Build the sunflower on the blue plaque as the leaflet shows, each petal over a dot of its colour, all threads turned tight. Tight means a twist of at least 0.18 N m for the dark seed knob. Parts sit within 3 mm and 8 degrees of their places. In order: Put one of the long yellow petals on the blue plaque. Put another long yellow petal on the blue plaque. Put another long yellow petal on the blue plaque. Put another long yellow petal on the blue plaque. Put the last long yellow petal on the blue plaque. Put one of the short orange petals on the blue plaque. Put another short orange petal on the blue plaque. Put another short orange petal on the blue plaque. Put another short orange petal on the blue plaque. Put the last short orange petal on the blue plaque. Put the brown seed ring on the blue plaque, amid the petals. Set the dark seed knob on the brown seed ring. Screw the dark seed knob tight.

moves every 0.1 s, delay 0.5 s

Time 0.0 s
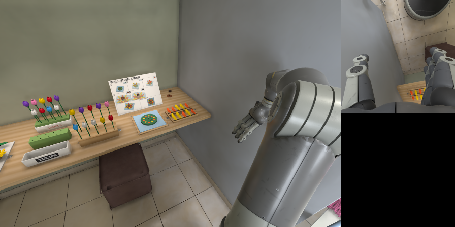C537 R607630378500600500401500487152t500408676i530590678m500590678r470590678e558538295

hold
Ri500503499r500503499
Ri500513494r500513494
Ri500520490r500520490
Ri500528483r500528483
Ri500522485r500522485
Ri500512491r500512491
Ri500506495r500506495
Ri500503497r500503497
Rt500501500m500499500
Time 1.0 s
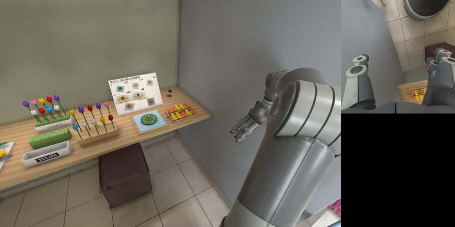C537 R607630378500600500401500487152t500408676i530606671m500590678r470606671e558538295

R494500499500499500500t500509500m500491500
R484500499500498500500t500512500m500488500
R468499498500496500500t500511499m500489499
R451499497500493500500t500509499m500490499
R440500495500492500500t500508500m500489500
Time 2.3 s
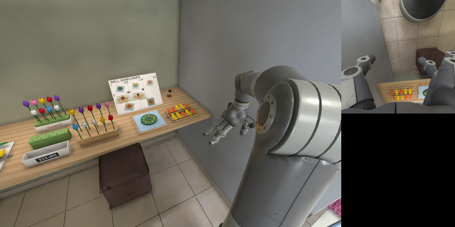C537 R571630375500600500404500471114t500427676i530621660m500564678r470621660e545533284

R434505495500491501500t500510500m500488485
R434513496500491502500t500510500m500489490
R435523496500491502500t500509498m500490495
R434533495500491501500t500511490m500491498
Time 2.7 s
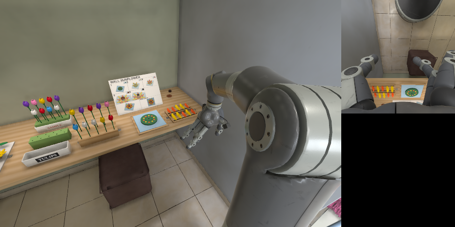C537 R542630373500600499409500458091t500435676i530621660m500550678r470621660e539532280

R434540495500491501500t500512486
R435541496500491501500t500512484m500495499
R438539496500492502500t500511489m500497500
R449531497500493502500t500508495
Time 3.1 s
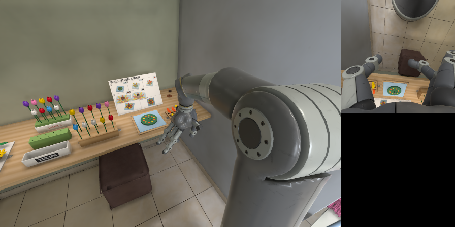C537 R512633371499600499416499446064t500446676i530621660m500533662r470621660e535532281

R465521498500495501500t500506499
R482511499t500505501
R494504500501499501500t500506501
Rt500503500i500503497m500498499r500503497
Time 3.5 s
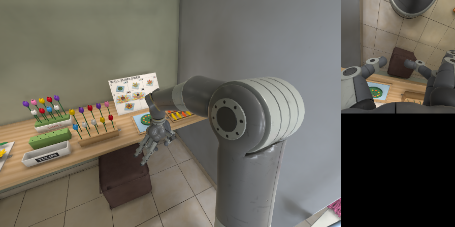C537 R487647369500600498423499436042t500459666i530621660m500525660r470621660e530536295

Rt500505498i500501499m500493497r500501499
R501500500500500501500t500501499i500503497m500498499r500503497
Rt500499500i500504496m500502501r500504496 B503500499
Rt500500501 B510500496
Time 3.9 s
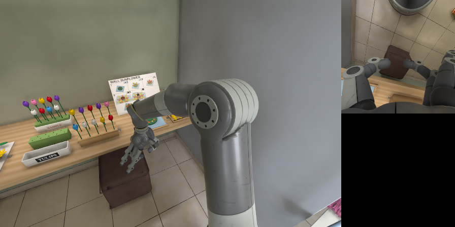C537 R467659367499600497429498430029t500470658i530621660m500523660r470621660e524541305

Rt500501501 B519500491
B529500487
B538499483
B546499479
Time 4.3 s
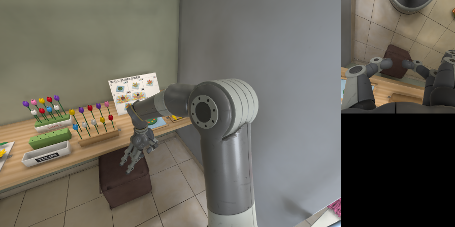C537 R466659368498600498429498429021t500475657i530620661m500519658r470620661e525541305

B553499478
B559499476
R500500501 B563498473
R501500501 B565498471
